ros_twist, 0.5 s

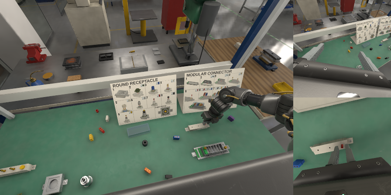R 437 -474 56, 0 0 -100, 0 -100 0, 20. L 307 507 474, 77 -41 -49, -53 -84 -13, 110. Base. Head -11 52. Camera 124 -14 830, 61 -12 -79, -19 -98 0

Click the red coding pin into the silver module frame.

right_twist: {linear: {x: 0.001, y: 0.000, z: -0.023}, angular: {x: 0.00, y: 0.00, z: 0.00}}
right_gripper: {position: 0.020}
left_twist: {linear: {x: 0.000, y: 0.000, z: 0.000}, angular: {x: 0.00, y: 0.00, z: 0.00}}
left_gripper: {position: 0.110}
cmd_vel: {linear: {x: 0.000, y: 0.000}, angular: {z: 0.000}}
head: {pan: 0.00, tilt: 0.00}
